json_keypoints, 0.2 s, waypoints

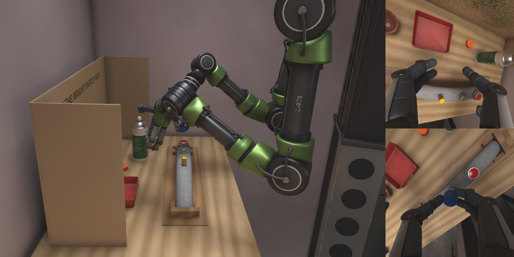R 448 -46 208, 14 0 -99, -31 -95 -5, 18, tips 0 -18 145, 12 16 146, -12 18 146. L 504 96 203, 44 -14 -89, 40 -85 33, 49, tips 0 33 146, 12 -33 147, -12 -32 147. Base. Camera 94 988 609, 27 -90 -35, -95 -30 4
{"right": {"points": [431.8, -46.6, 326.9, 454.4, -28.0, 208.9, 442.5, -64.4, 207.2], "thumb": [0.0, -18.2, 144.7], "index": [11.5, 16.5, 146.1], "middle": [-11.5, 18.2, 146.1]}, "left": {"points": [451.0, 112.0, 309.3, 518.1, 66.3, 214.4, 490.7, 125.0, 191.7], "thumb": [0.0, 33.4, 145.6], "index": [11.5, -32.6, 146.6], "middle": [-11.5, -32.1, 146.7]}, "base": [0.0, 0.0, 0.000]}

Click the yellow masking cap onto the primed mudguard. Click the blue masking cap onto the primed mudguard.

{"right": {"points": [423.7, -34.5, 308.7, 435.3, -28.5, 188.8, 428.7, -51.4, 189.4], "thumb": [0.0, 2.5, 136.3], "index": [11.5, -1.0, 139.2], "middle": [-11.5, -2.4, 137.4]}, "left": {"points": [451.6, 112.2, 309.3, 520.1, 67.0, 215.2, 492.5, 125.8, 192.1], "thumb": [0.0, 33.6, 145.6], "index": [11.5, -32.7, 146.6], "middle": [-11.5, -32.2, 146.7]}}
